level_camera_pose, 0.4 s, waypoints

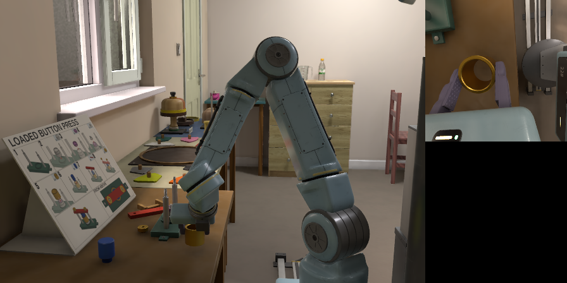R -23 428 1033, 2 82 58, 100 0 -4, 50. Camera 491, 0 19 98, 100 1 0
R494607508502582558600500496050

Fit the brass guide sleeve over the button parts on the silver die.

R496599529477582553592500540040
